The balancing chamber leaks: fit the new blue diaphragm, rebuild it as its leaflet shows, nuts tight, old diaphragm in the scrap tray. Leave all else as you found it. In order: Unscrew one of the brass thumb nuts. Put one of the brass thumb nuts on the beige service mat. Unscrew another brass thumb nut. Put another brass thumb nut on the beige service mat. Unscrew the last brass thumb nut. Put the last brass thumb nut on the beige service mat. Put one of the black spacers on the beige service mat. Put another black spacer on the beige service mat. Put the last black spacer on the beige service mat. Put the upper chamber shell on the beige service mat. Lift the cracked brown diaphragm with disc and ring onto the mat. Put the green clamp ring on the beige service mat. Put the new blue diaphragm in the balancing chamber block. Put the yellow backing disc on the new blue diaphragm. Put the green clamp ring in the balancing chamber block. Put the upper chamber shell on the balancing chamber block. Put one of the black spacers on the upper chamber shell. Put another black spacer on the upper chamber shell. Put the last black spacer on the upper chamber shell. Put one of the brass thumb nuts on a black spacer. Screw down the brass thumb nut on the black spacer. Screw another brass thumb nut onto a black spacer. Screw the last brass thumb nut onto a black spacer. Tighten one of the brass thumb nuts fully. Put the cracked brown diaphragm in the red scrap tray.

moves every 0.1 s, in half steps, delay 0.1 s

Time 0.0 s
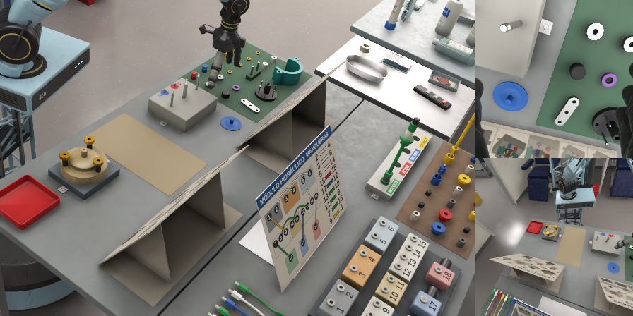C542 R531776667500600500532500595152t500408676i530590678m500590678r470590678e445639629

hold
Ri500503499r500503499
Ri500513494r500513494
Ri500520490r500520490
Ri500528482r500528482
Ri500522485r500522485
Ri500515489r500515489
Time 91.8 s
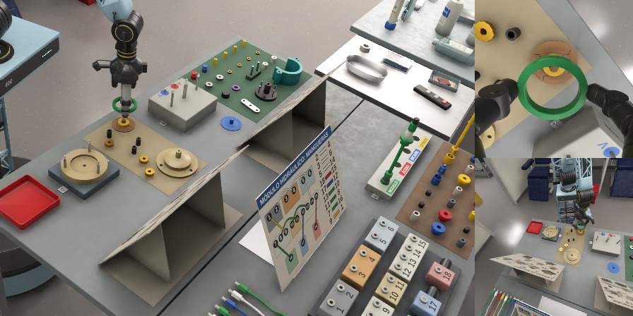C542 R455783613501600499481501598074t500449676i530601674m500546677r470599675e387622619

R577464442500534502500
R598492430500540502500r500498500
R598498428500542500500
R597500428500544500500i500498500r500498501
R597502426500544500500
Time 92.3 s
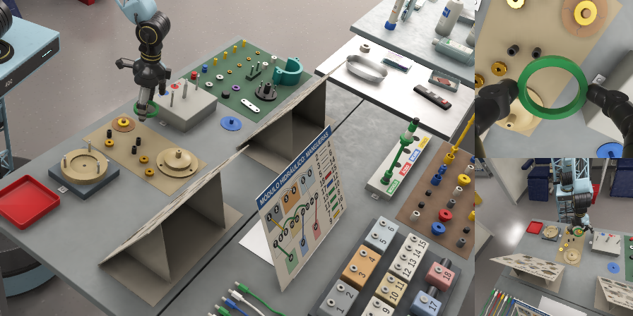C542 R476775597499600500514500599074t500449676i530599675m500546677r470595676e393625616

R597508426498542500500i500498501e576542489
R592516429498540498500i500497501e578548489
R584538439498536498500
R572558447498532498500
R544562467498520498500
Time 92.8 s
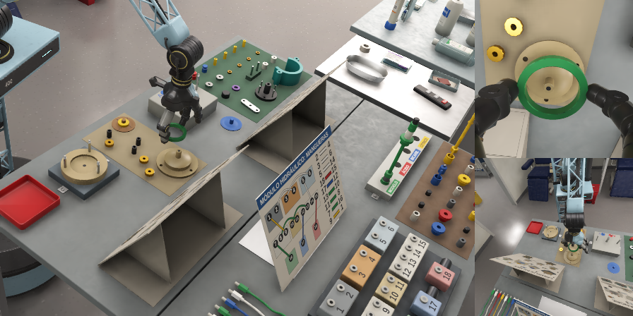C542 R500781578499600500549500587074t500449676i530595676m500546677r470595677e415637611

R520552486498508498500
R503528497
hold
hold
hold
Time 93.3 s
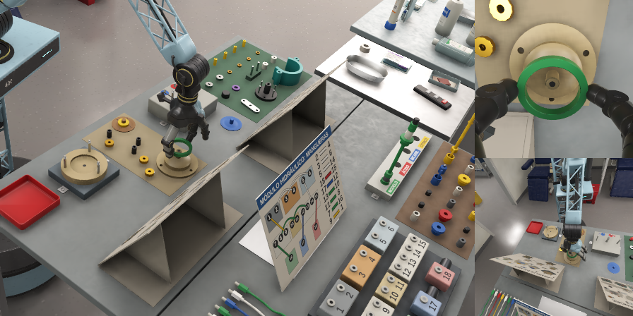C542 R505790575499600500555501584074t500449676i530594676m500546677r470595677e424645608

R500502500
R500508500
R498522500
R498536500
R500542500
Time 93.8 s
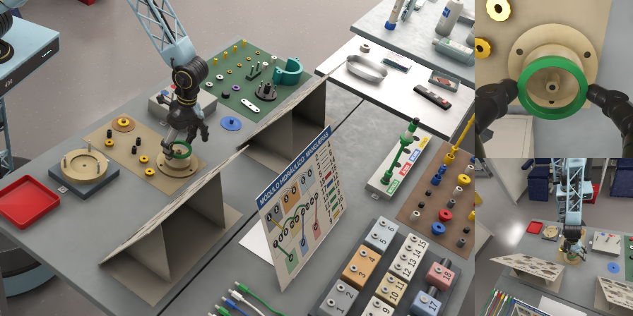C542 R505793575500600500555500584074t500449676i530594676m500546677r470595677e425645608

R500538500
R500522500
hold
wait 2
Rt500511499m500484498
R500500500t500501500m500499500
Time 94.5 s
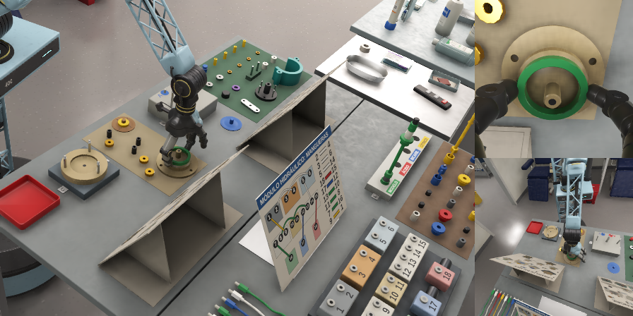C542 R505799575500600500555500584075t500448676i530594676m500546678r470595677e428649607

Rt500499500m500500501
R500500500m500500501
Rt500499500m500500501
R500496500m500501500
R500480500t500497501m500502500
R500462500t500497501
R500456500t500496501i500504498m500502500r500504498
R500460500t500493500i500515492m500505500r500516491
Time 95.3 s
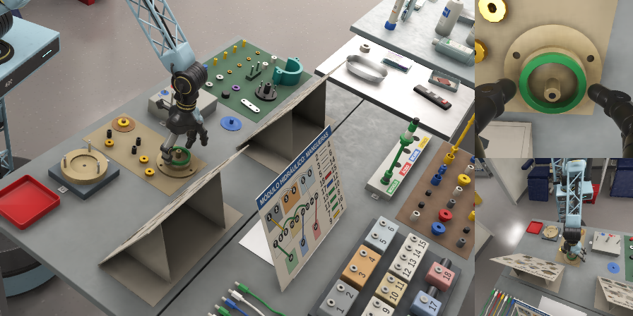C542 R505796575500600500555500584082t500445677i530594676m500550678r470595677e426647607

R500476500t500491500i500517491m500508500r500522486
Rt500492499i500521487m500508500r500522486
Ri500517488r500514490
Ri500512491r500509493
Rt500500499i500507494
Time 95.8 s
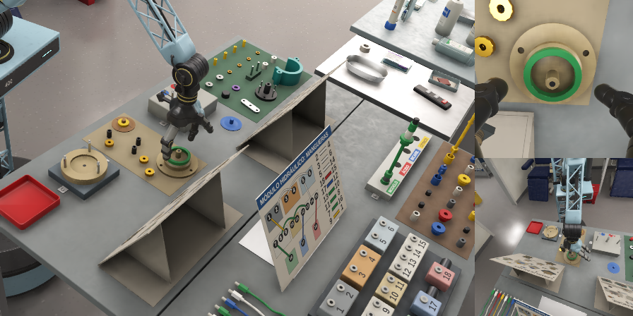C542 R505790575500600500555500584100t500435677i530617663m500558678r470621661e424644608

R500496500t500503500m500499500r500504496
R503474505500498500500t500506500m500495500e491490510
R509450514500492500500t500509500m500492500e482482514
R526436541500474500500t500511500m500490500e481482518
R545438566500456500500t500510500m500489495
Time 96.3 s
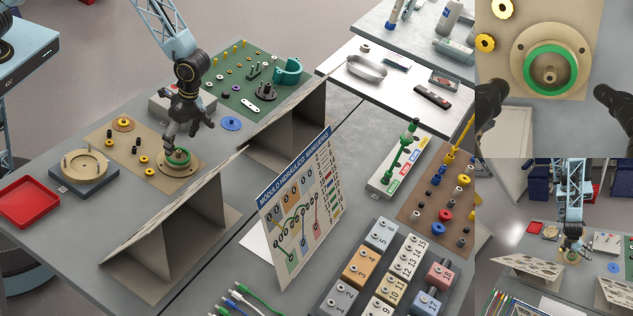C542 R506785576500600500553500585092t500439676i530624657m500555678r470620661e422642609

R562454588500444500500t500508500m500488490
R568476598500438502500t500506500m500489486
R571494602500436502500t500508495m500490486
R572498605500434500500t500510490m500490491
R571500604500434498500t500511485m500495496e540534523
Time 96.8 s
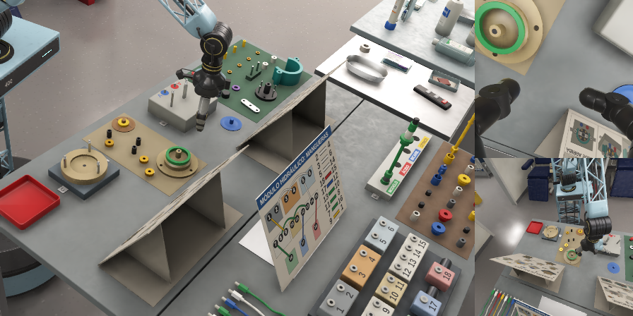C542 R521775599499600499504501600062t500451675i530624657m500536664r470620661e424644614

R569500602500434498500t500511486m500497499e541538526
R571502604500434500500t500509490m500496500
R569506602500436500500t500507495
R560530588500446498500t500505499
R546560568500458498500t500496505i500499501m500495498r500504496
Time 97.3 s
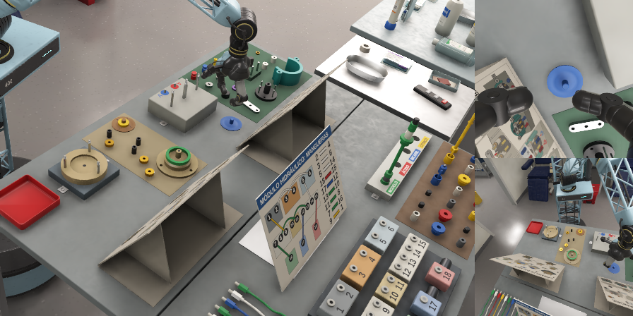C542 R540775627499600499445500583038t500467657i530624657m500528660r470620661e436656620

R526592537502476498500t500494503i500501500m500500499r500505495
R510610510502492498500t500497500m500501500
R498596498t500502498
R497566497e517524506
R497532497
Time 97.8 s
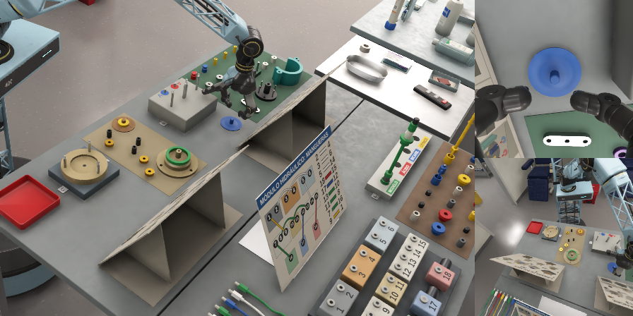C542 R547797636499600500428500570039t500465659i530625657m500527660r470619662e448670622

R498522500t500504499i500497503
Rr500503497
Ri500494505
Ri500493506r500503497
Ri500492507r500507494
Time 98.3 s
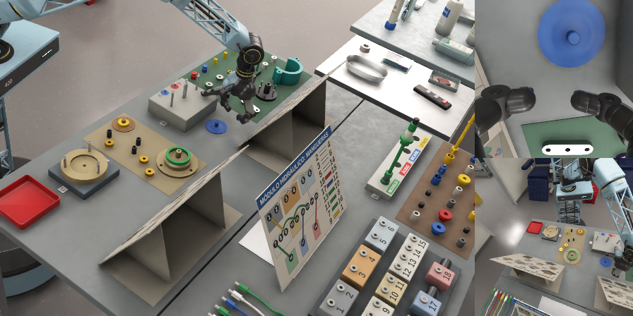C542 R547800636496600502428496570035t500470658i530630652m500528660r470618663e450673621

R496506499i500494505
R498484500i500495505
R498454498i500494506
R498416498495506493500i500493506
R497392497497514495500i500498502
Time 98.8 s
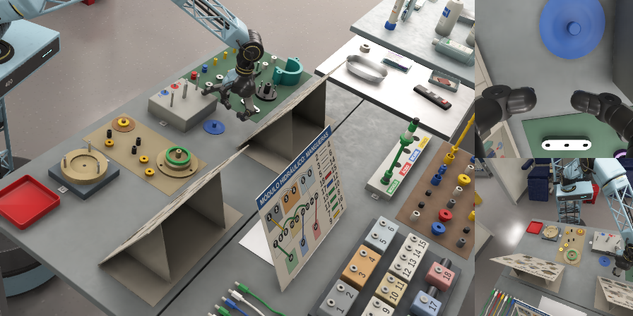C542 R547796636498600501429498570034t500470658i530625656m500528660r470624658e448670622

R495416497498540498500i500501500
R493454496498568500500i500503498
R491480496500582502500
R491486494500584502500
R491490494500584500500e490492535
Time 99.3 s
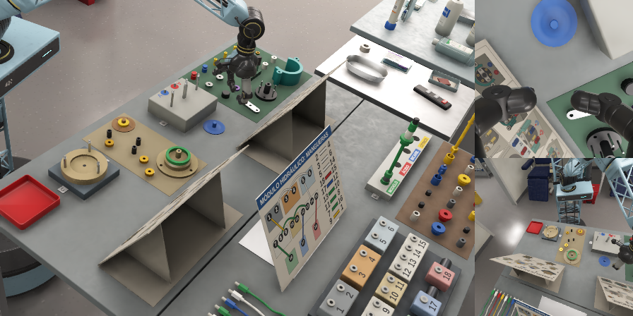C542 R545778636500600500466500594034t500470657i530625657m500528660r470625657e440660626

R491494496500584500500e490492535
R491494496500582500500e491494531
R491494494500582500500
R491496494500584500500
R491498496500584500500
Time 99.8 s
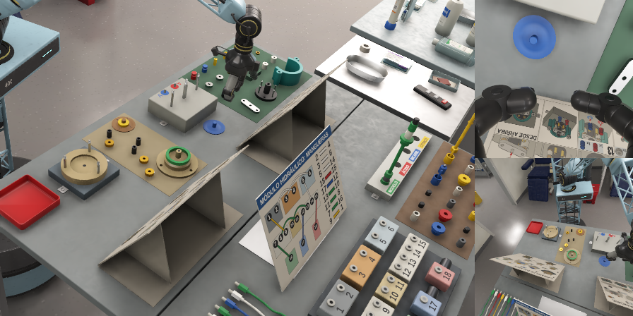C542 R543776634500600500543500590034t500470657i530625657m500528660r470625657e438658634

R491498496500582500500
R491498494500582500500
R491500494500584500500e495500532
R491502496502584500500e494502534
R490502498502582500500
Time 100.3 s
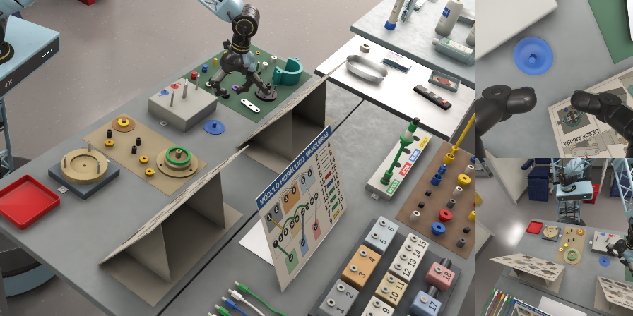C542 R541776633500600500595500533034t500470657i530625657m500528660r470625657e436657642

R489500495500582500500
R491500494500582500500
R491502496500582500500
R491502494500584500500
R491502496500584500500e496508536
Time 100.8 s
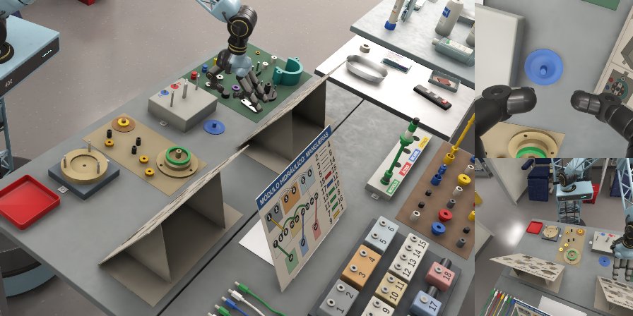C542 R538776632500600501590500456034t500470657i530625657m500528660r470625657e435658650

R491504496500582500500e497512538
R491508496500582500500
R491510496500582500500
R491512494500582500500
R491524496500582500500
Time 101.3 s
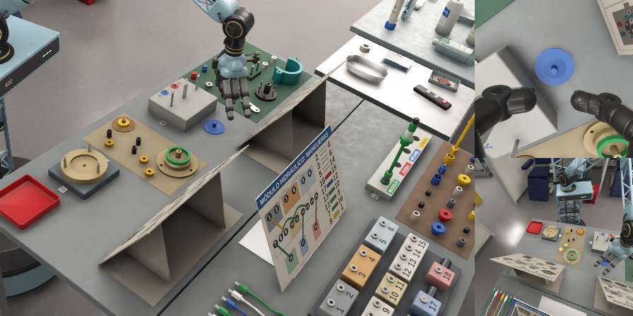C542 R536778631500600501532500405034t500470657i530625657m500528660r470625657e434661659

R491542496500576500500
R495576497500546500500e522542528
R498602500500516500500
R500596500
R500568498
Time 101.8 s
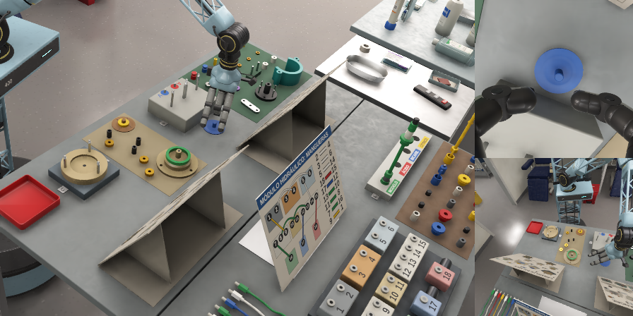C542 R534794630500600500480500402034t500470657i530625657m500528660r470625657e438670665

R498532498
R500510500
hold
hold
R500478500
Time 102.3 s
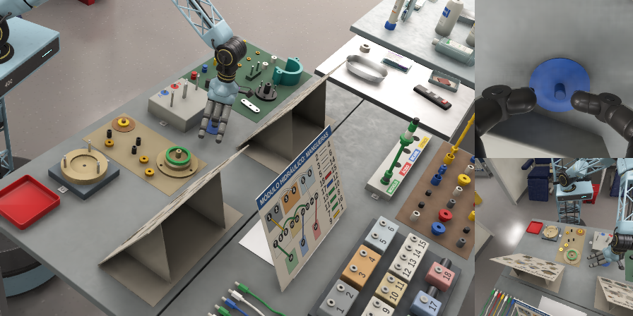C542 R534803630500600500481500402034t500470657i530625657m500528660r470625657e441674665

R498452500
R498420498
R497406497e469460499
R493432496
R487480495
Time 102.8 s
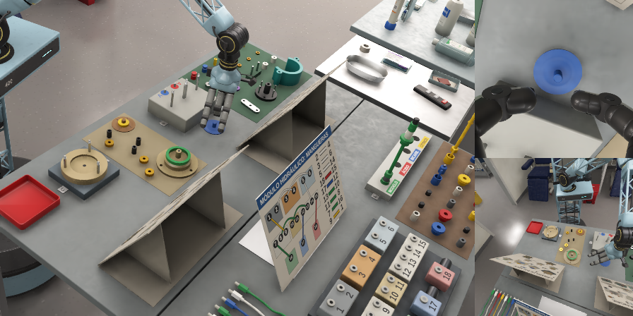C542 R534788630501600500481500402034t500470657i530625657m500528660r470625657e436666665

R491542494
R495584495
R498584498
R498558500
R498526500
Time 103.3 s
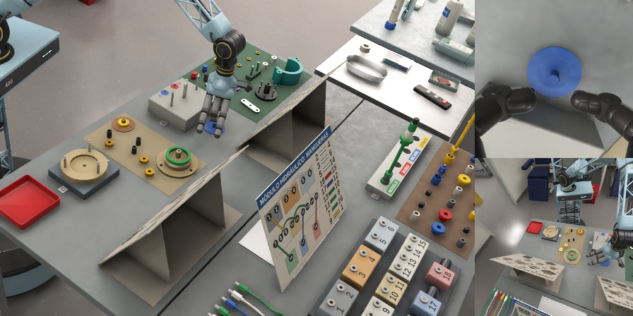C542 R532798629500600500481500402034t500470657i530625657m500528660r470625657e439670665

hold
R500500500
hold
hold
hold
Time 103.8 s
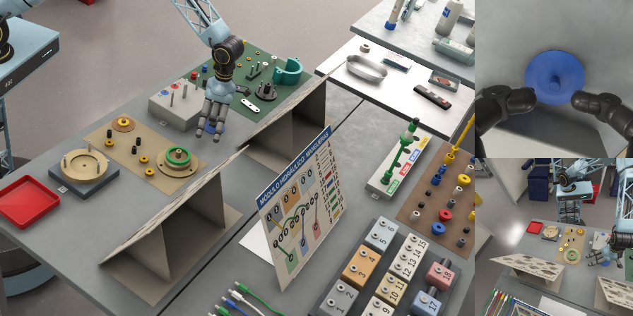C542 R532802629500600500481500402034t500470657i530625657m500528660r470625657e440671665

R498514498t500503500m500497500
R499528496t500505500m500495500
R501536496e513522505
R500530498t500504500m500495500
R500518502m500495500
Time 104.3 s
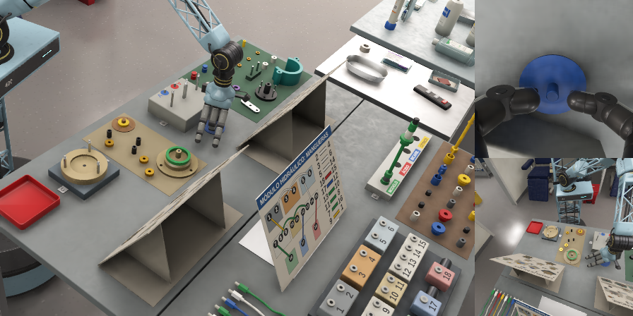C542 R532807628500600500481500402026t500474657i530625657m500523660r470625657e442674665

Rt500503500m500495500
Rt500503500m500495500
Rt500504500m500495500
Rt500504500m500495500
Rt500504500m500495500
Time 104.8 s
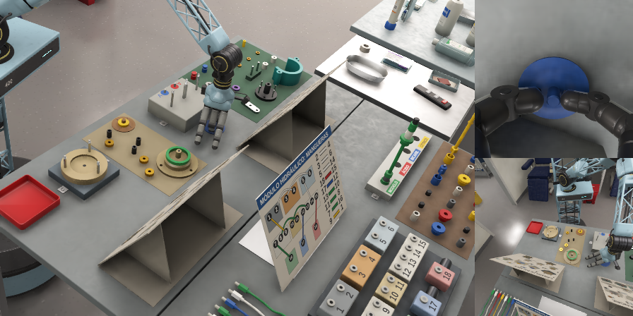C542 R532809628500600500481500402015t500478658i530625657m500516660r470625657e442676665

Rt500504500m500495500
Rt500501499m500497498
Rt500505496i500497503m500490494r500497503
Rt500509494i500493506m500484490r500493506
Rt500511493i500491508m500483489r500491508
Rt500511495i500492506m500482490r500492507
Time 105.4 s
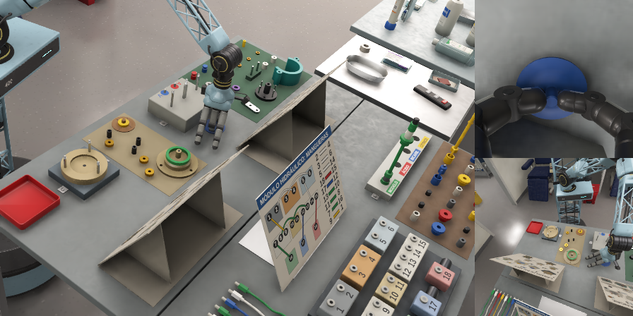C542 R532809628500600500481500402009t500481657i530622659m500513659r470622660e442676665

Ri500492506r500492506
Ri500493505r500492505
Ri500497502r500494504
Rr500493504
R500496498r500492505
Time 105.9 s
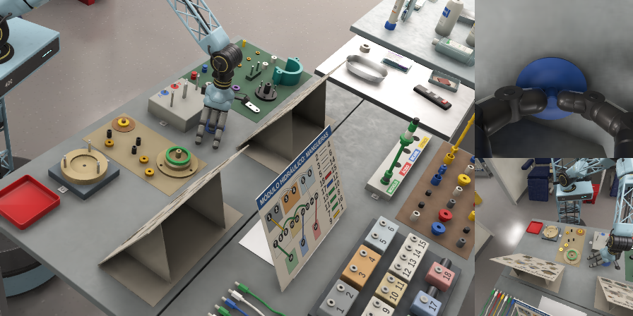C542 R532809628500600500481500402008t500481657i530607671m500512659r470609669e442675665

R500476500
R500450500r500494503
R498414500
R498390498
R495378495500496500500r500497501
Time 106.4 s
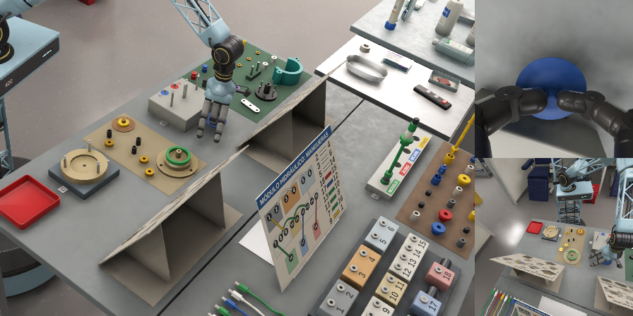C542 R532798628501600500481500402008t500482657i530605672m500512659r470600674e439670665

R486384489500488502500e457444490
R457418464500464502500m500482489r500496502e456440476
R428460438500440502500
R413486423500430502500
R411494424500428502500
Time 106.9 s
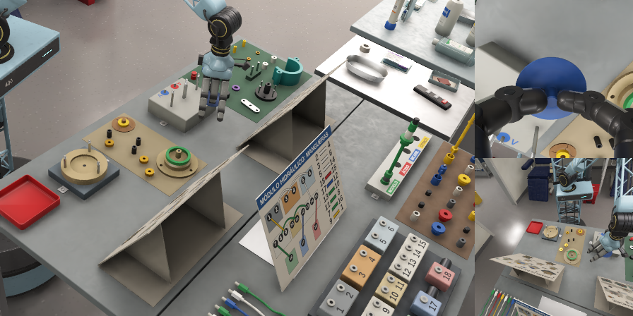C542 R523774621501600500506500400008t500482657i530605672m500512659r470596676e427653659

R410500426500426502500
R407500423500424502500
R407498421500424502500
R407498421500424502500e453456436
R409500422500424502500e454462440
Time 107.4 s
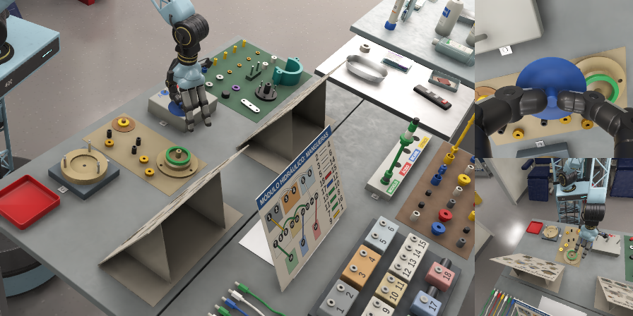C542 R499774600501600501569500428008t500482657i530605672m500512659r470595677e413637640

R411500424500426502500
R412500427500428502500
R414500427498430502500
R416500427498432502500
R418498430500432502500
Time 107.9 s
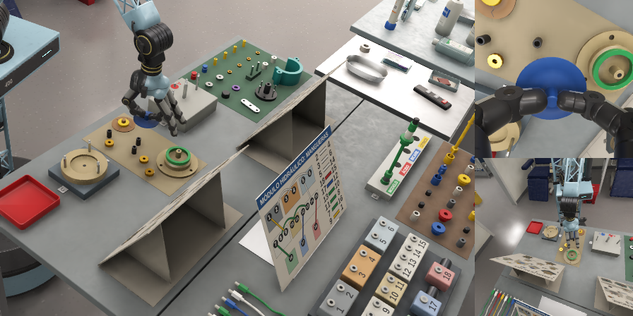C542 R475774580500600500599500489008t500482657i530605672m500512659r470595677e400627623

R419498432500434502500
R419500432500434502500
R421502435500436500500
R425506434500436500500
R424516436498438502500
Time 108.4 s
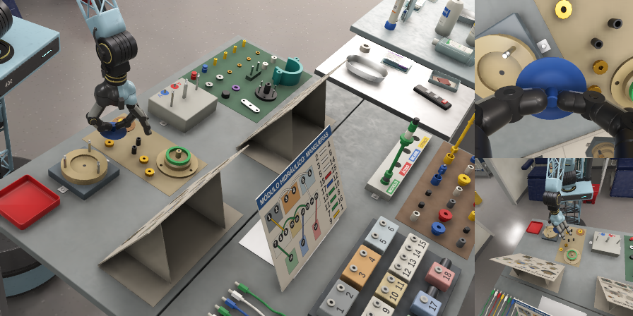C542 R453774562500600501587500549008t500482657i530605672m500512659r470595677e387623611

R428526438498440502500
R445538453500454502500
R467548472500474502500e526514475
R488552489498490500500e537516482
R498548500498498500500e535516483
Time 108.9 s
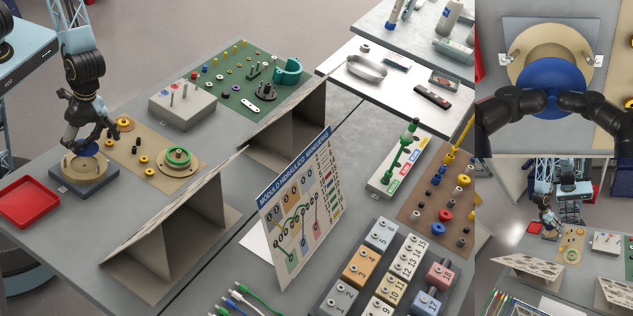C542 R437782548499600501556500583008t500482657i530605672m500512659r470595677e386624602

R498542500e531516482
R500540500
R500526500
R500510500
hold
